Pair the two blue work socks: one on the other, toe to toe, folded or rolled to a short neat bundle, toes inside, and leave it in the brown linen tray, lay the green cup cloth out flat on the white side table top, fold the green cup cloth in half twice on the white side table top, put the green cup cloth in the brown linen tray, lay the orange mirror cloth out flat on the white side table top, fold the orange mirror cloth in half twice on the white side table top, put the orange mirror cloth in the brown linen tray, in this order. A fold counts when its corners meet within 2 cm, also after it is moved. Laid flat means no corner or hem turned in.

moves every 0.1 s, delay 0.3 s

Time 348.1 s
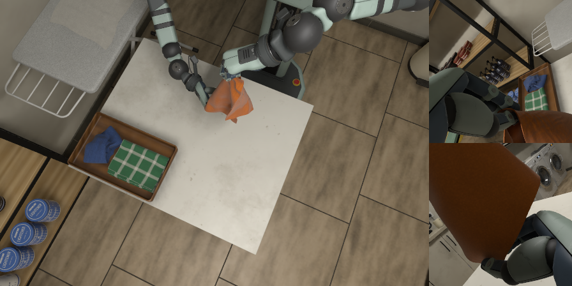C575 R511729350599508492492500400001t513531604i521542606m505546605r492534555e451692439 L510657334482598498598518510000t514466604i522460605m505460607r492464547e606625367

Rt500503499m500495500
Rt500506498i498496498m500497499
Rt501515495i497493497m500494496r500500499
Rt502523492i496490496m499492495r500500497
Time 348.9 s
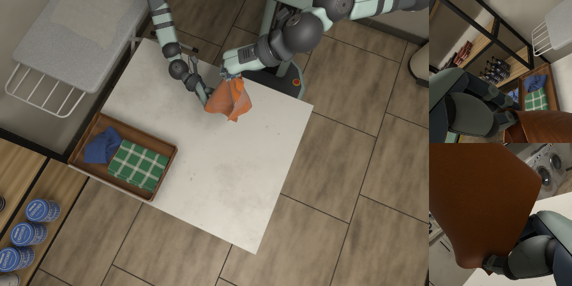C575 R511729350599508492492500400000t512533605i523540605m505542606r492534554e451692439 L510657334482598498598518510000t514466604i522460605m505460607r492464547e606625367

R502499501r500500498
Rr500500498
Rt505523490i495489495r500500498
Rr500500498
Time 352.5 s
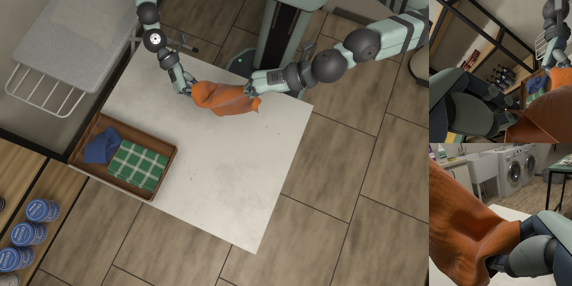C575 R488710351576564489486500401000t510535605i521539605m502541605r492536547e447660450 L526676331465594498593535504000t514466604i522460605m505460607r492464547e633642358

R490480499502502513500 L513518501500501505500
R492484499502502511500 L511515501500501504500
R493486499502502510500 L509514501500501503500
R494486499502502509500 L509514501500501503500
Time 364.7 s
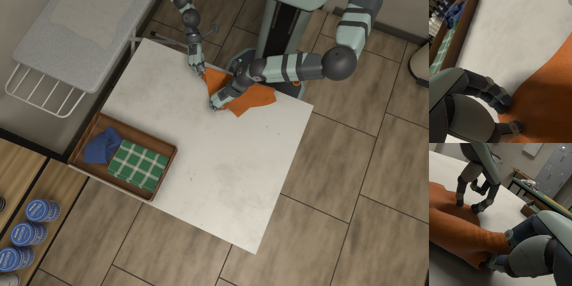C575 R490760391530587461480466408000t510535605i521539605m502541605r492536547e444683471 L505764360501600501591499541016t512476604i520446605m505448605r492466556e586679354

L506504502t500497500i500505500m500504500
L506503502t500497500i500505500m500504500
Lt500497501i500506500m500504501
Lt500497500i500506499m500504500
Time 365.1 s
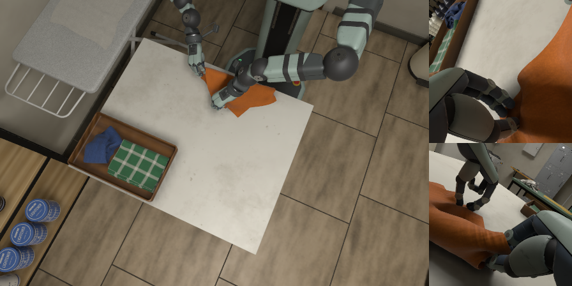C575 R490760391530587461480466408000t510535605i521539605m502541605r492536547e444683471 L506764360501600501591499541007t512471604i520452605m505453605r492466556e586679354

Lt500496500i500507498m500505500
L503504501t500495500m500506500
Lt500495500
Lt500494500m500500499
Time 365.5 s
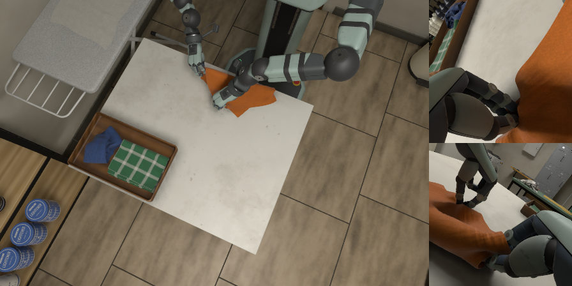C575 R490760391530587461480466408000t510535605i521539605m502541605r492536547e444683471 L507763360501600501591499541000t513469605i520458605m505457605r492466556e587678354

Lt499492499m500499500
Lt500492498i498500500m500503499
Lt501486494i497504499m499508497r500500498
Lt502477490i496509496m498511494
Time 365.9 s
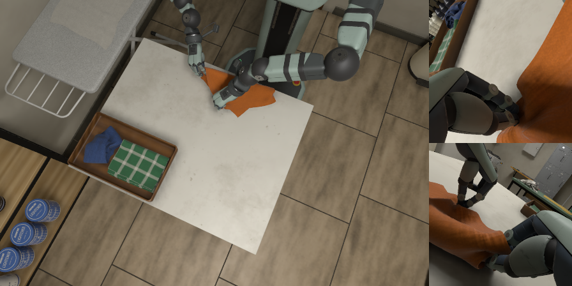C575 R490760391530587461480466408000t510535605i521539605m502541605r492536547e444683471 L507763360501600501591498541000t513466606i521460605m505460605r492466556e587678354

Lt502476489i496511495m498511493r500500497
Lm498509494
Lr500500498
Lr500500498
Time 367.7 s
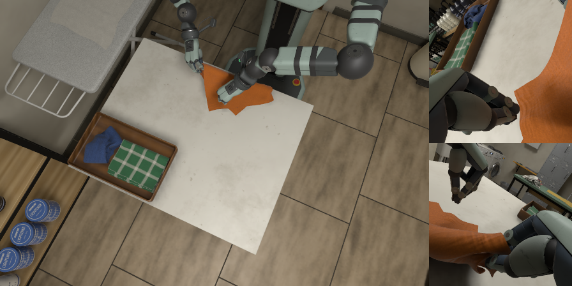C575 R488747389535588467477474406000t510535605i521539605m502541605r492536547e446677482 L511748361496600504587501549000t513462605i521458605m505460605r492465549e594670351

R499468497511500505500 L510464500503493502500m499498500r500500502
R499465496512499506500 L511462501503492502500t500499499
R499463496514499508500 L512461501503492501500t500498499m499499501
R499462497515499510500e503455462 L512462503504491500500t501497499i499502499m500500501r500500498e509477504
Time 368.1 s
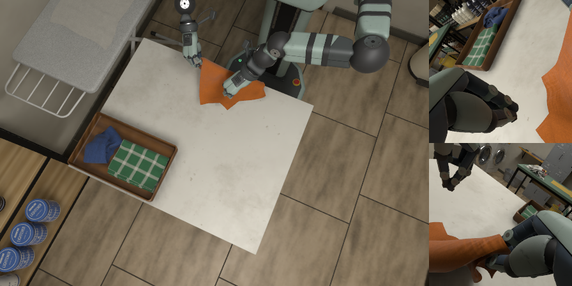C575 R488733388532593479477486404000t510535605i521539605m502541605r492536547e446672482 L515733361492599507581502558000t513463604i521458606m505460604r492466554e598660351

R500463499515499511500 L513463504505491500500
R501463500515499511500 L513464505505490499500t501498499r500500498
R502464501514498511500 L513466506506490498500r500499498
R503466502513497511500 L512467507507490497500t500498499
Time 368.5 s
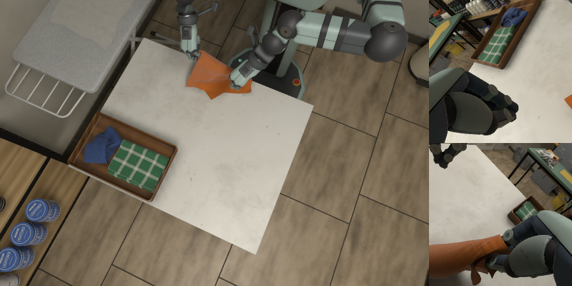C575 R487718387519598499480503402000t510535605i521539605m502541605r492536547e447654468 L519717362490599511573500568000t513462604i521458605m504460605r492466553e603650353

R504467503513497511500 L512469508508490497500e506474512
R504469503512498510500 L513471509508490496500i500501500e506473514
R505471504511497509500 L513473510509490496500t500498499e507473516
R505473505510497508500e526470490 L512474511510490496500e507475516
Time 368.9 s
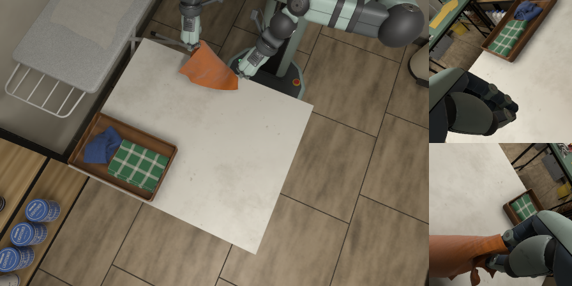C575 R487704388503598519481519404000t510535605i521539605m502541605r492536547e455636458 L524703365491598520562490578000t513462603i521458605m504460605r492465551e605639358

R505476506509498507500e526472493 L511478510509491496500m499499500e507478515
R504480505507498506500e523477495 L510483509508493497500e506484512
R504485505506498505500e520482497 L509487508507494497500
R504487504505499504500e518485499 L508489507507495497500
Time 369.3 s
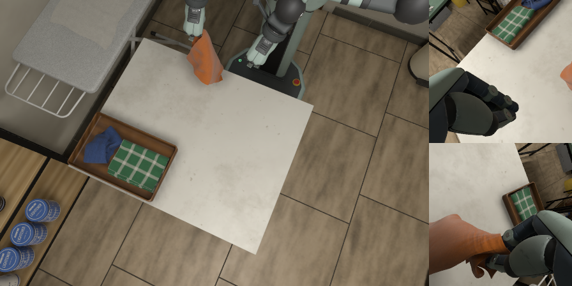C575 R488692391491594533481531407000t510535605i521539605m502541605r492536547e465623453 L529693369493595531550476584000t513462603i521458606m504460605r492465551e608628365

R504489504504499504500e516488499 L507490507506495497500
R503491505503499503500i495490495e511491499 L506492507506496498500e502495504
R502493504502499502500 L504494506504497499500e502494504
R502496503501500501500
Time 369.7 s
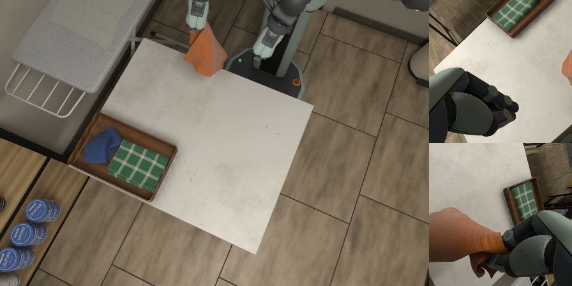C575 R489687393485591539481536409000t510535605i521540605m502541605r492536547e473617453 L532688373494591540541466584000t513462603i521458606m503459605r492465551e610625367

Ri495491496 L502499501
hold
hold
hold
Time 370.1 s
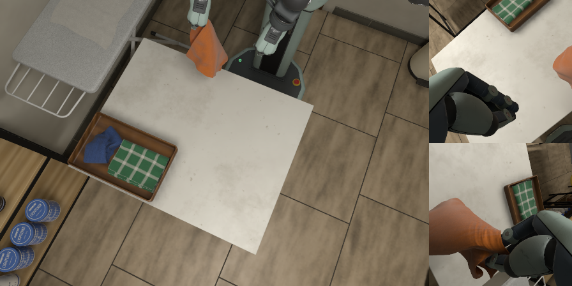C575 R489685394483590541480538409000t510536605i522539604m502542605r492536547e475615453 L533686374493590543539462584000t513462603i521458606m503459605r492465551e611623368

R501499501
hold
hold
Lm501500500
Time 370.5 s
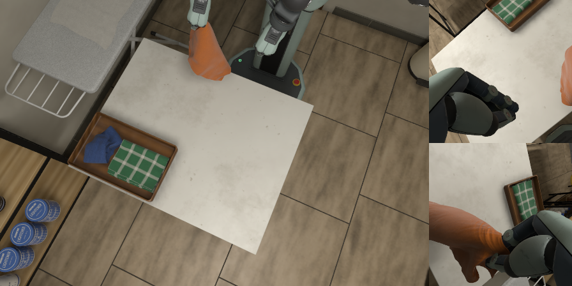C575 R489685394483590541480538410000t510536605i521539605m502542605r492536547e475615453 L533686374493590543539462584000t513462603i521458606m503459605r492465551e611623368

hold
hold
Lt500499499
hold
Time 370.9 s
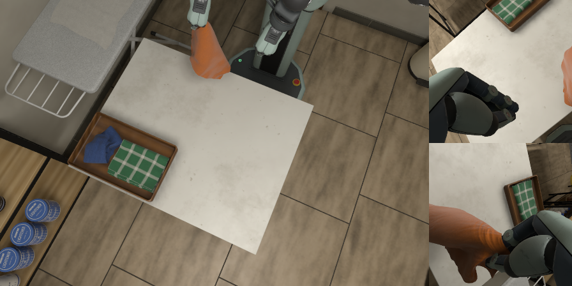C575 R489685394483590541480538409000t510536605i521539605m502542605r492536547e475615453 L533686374493590543539462584000t513462603i521458606m504459605r492465551e611623368

hold
Lm499499500
Lt501499499
hold
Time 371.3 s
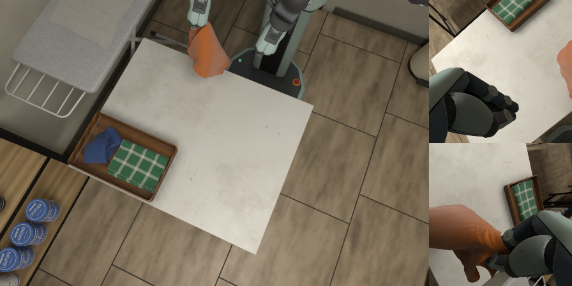C575 R489685394483590541480538409000t510536605i521539605m502542605r492536547e475615453 L533686374493590543539462584000t513462603i521458606m504459605r492465551e611623368

hold
hold
Lm501500501
hold
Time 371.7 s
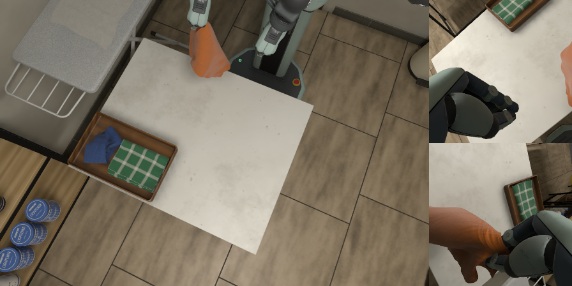C575 R489685394483590541480538409000t510536605i521539605m502542605r492536547e475615453 L533686374493590543539462584000t513463602i521458606m503459604r492465551e611623368

hold
hold
hold
Lt500498500
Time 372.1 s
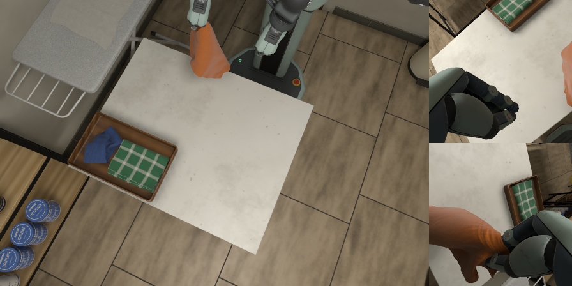C575 R489685394483590541480538409000t510536605i521539605m502542605r492536547e475615453 L533686374493590543539462584000t513463602i521458606m504459605r492465551e611623368

hold
hold
hold
hold
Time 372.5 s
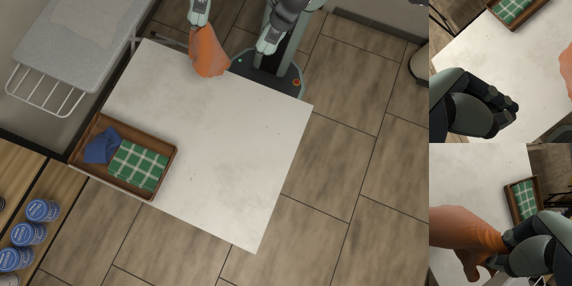C575 R489685394483590541480538409000t510536605i521539605m502542605r492536547e475615453 L533686374493590543539462584000t513463603i521458606m504459605r492465551e611623368

hold
hold
hold
hold
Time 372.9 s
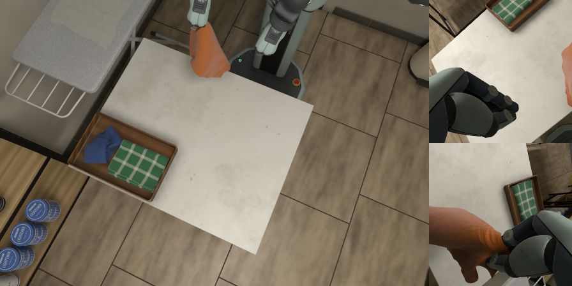C575 R489685394483590541480538409000t510536605i521539605m502542605r492536547e475615453 L533686374493590543539462584000t513463603i521458606m504459605r492465551e611623368

hold
hold
hold
hold
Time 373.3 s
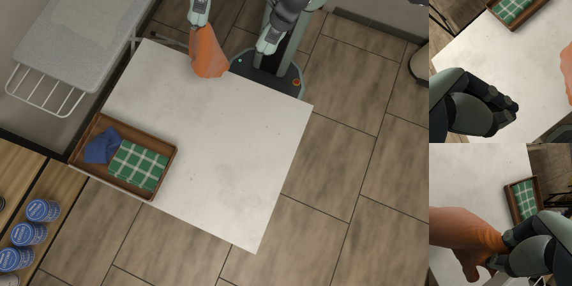C575 R489685394483590541480538409000t510536605i521539605m502542605r492536547e475615453 L533686374493590543539462584000t513463603i521458606m504459605r492465551e611623368

hold
hold
hold
hold
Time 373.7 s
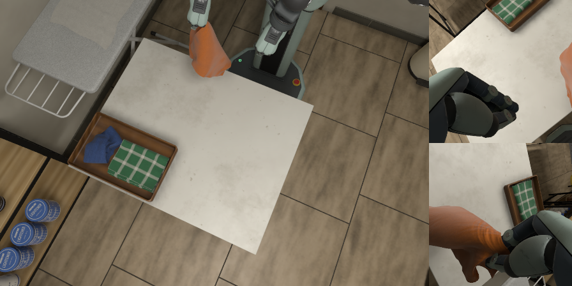C575 R489685394483590541480538409000t510536605i521539605m502542605r492536547e475615453 L533686374493590543539462584000t513463603i521458606m504459605r492465551e611623368

hold
hold
hold
hold
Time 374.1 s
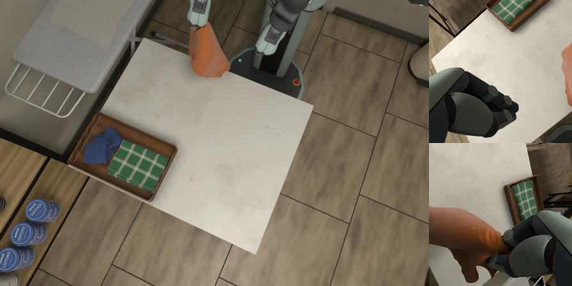C575 R489685394483590541480538409000t510536605i521539605m502542605r492536547e475615453 L533686374493590543539462584000t513463603i521458606m504459605r492465551e611623368

hold
hold
hold
hold
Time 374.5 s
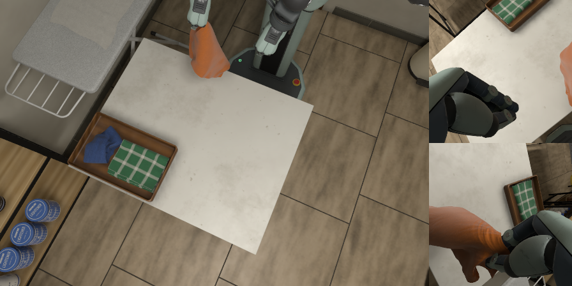C575 R489685394483590541480538409000t510536605i521539605m502542605r492536547e475615453 L533686374493590543539462584000t513463603i521458606m504459605r492465551e611623368

hold
hold
hold
hold
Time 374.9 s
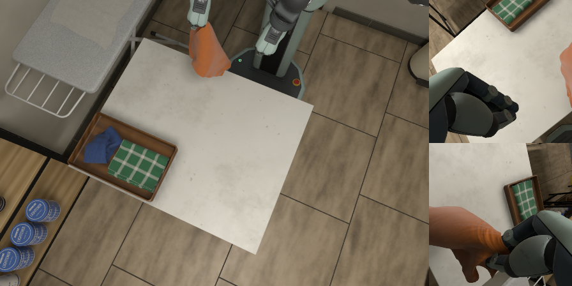C575 R489685394483590541480538409000t510536605i521539605m502542605r492536547e475615453 L533686374493590543539462584000t513463603i521458606m504459605r492465551e611623368

hold
R501497498499496501500 L502503497500499503500t500500499i500500499m500499500
R500494496497493501500 L502505493499498506500t500508501i502493501m500491501r500501501
R501492494496491500500 L503507491498497508500t500519501i501482501m500481502r500501503
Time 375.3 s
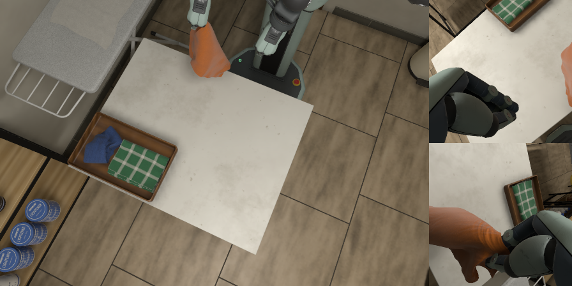C575 R489685394483590541480538409000t510536605i521539605m502542605r492536547e475615453 L533686374493590543539462584000t513463603i521458606m504459605r492465551e611623368

R501492494497491500500 L504507492498497509500t500523501i501480501m500479502r500501504
R501492494497491500500 L504507492498498509500i499485500m500485500
R501493494496491500500 L503507491498498509500i498492499m501493499
R500491492495488500500 L503509489498497511500t500503500i498497499
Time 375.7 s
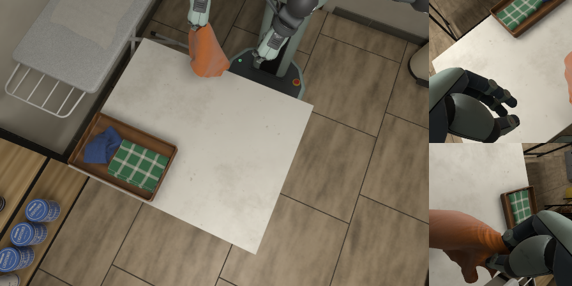C575 R489682391478591535491534406000t510536605i521539605m502542605r492536547e474615455 L533689370483589541539468586022t513478604i522443607m504443607r492466554e616627365

R500489490494484500500 L504512486498497513500
R500488488494482500500 L504513484498497515500m500500499
R500488488494481499500 L503513484498497515500t500499500
R500489488495481499500e487511502 L503513484498497515500i500501500
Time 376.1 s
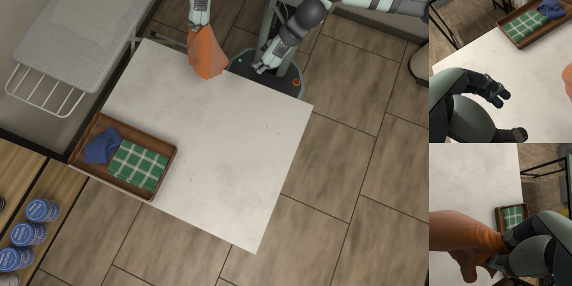C575 R488679387472593524508527404000t510535605i521539605m502542605r492536547e472617458 L534693365467587538541477588038t513486604i520436606m505436606r492466555e625633361

R500490489495481498500e484515498 L502513485498497514500t499499501
R499491490495482498500e486515498 L500513486499498513500
R499492490495482498500e489512499 L499512486500498513500
R500493490496481498500 L499512487500498512500
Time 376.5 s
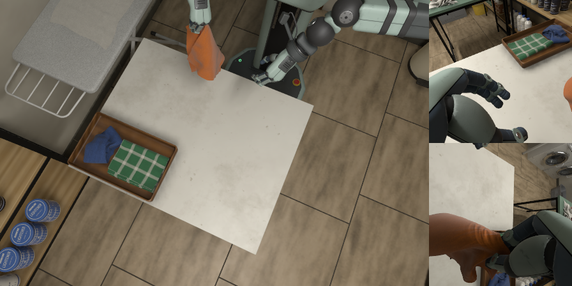C575 R488674381469595509534520408000t510535605i521539605m502542605r492536547e467621459 L534698358448579534541488591037t513486604i520436606m505436605r492466555e635645357

R501494490497481498500 L499511487500498511500
R500495490497481498500 L499511488500499510500
R500495490497481498500 L498511488501499509500
R500496491497480497500 L497511488501498509500
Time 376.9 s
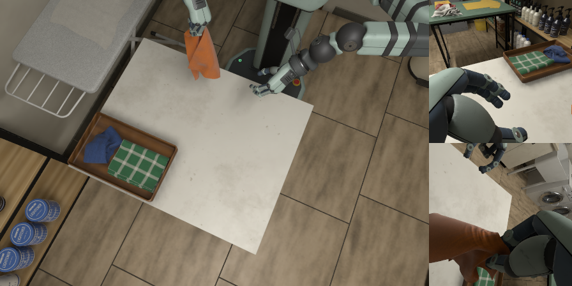C575 R488671376471596496558514420000t509535605i520539605m502542605r492536547e463625459 L533703352435569532540495592037t512485605i520436606m505436605r492466555e642656355

R500497491498480497500 L496510489502498509500
R500497491498481498500 L496510490502499508500
R500498491499481498500 L496510490502499507500
R500498491499481498500 L496510490502498507500
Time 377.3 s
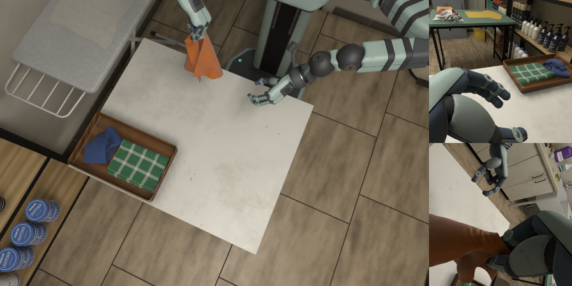C575 R488670371477596484579509439000t509535605i520539605m501542605r492536547e461627457 L531708346426559532538498592037t512485605i520436606m505436605r492466555e645665355

R500499491499481498500 L495510490502498507500
R500498491499481498500 L495510490502499507500
R501499491499481497500 L495509491502499507500
R501499492499481497500 L495509491502499507500
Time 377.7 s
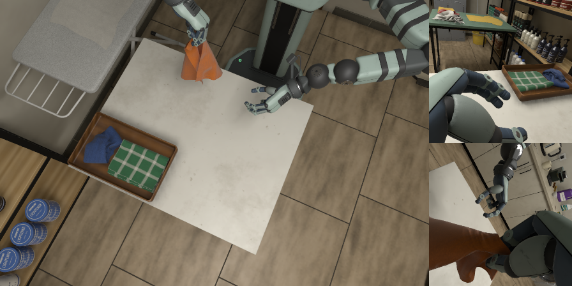C575 R488669366485596478593506463000t509535605i520539605m501542605r492536547e462627452 L529712341420551532536499593037t512485605i520436606m505436605r492466555e645672354

R500499492499482498500 L495509492502499506500
R500498494500485499500 L496507494502499505500
R500499495500489499500 L497505495501499504500
R501499496500491499500 L498504496501499503500
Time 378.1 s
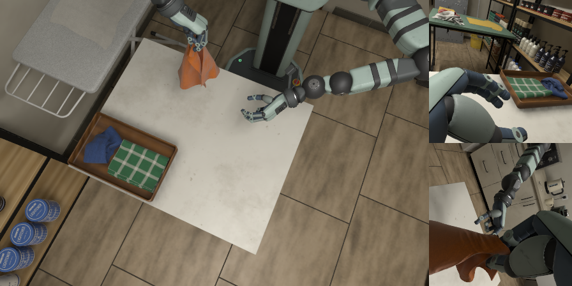C575 R488669362495596474599502490000t509536605i520539604m501542605r492536547e466626444 L527716337415542532535500594037t512485605i520436606m505436605r492466555e644678354

R500499497500491499500 L498504496501499503500
R500500497500491499500 L498504496501499503500e497511500
R500500497500492499500 L498504496501499503500
R501499498500495499500
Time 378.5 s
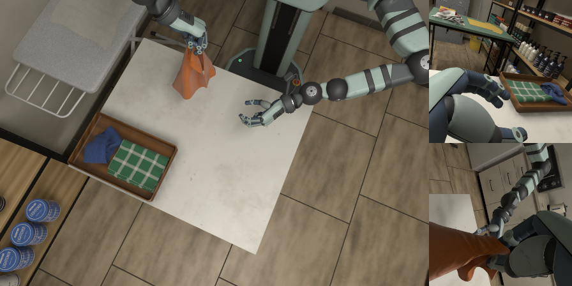C575 R488669360501597474600501505000t509536605i520539604m501542605r492536547e469625438 L525718335413537532534500594037t512485605i520436606m505436605r492466555e642681353

hold
hold
hold
hold
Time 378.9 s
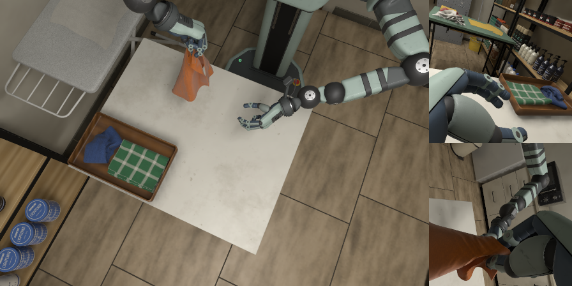C575 R488669358504597474599499513000t509536605i520539604m501543605r492536547e471625435 L525720333412534532533499594037t512485605i520436606m505436605r492466555e642683354

hold
R500500501
hold
R500500502
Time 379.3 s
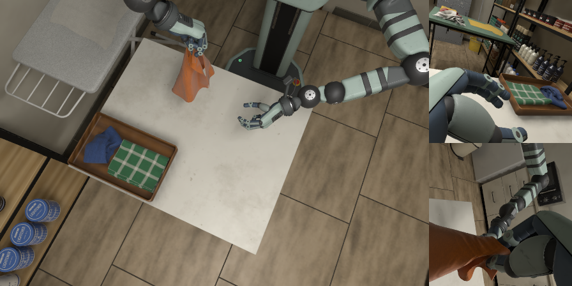C575 R488669359504596474599499513000t509536605i520539604m501543605r492536547e471625435 L525719334412534531533499594037t512485605i520436606m505436605r492466555e642683354

hold
hold
hold
hold
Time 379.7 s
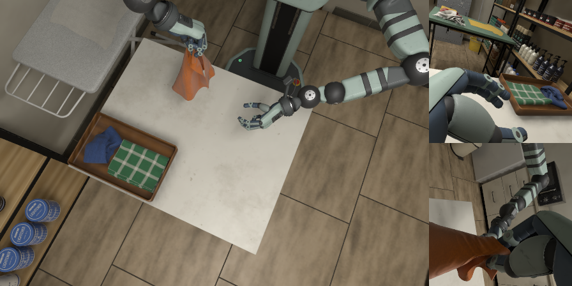C575 R488669359504597474599499513000t509536605i520539604m501543605r492536547e471625435 L525719334412534531533499594037t512485605i520436606m505436605r492466555e642683354

hold
hold
hold
hold
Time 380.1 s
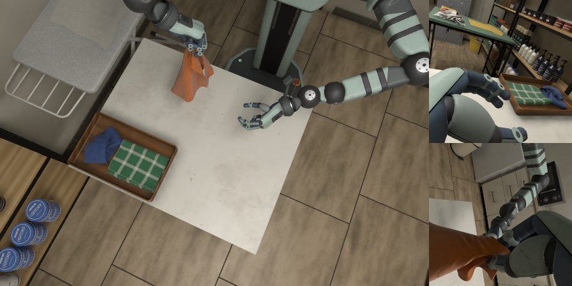C575 R488669359504597474599499513000t509536605i520539604m501543605r492536547e471625435 L525719333412534531533499594037t512485605i520436606m505436605r492466555e642683354

hold
hold
hold
hold
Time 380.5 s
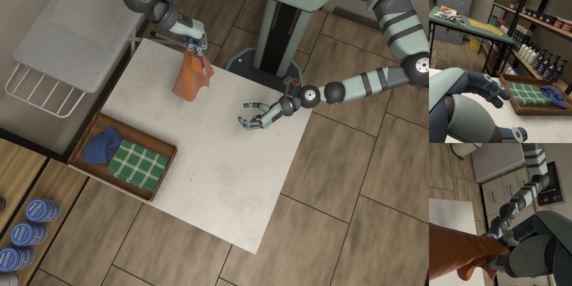C575 R488669359504597474599499513000t509536605i520539604m501543605r492536547e471625435 L525719334412534531533499594037t512485605i520436606m505436605r492466555e642683354

hold
hold
hold
hold
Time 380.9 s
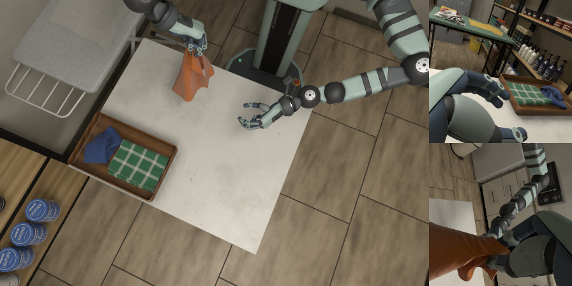C575 R488669359504597474599499513000t509536605i520539604m501543605r492536547e471625435 L525719334412534531533499594037t512485605i520436606m505436605r492466555e642683354

hold
hold
hold
hold
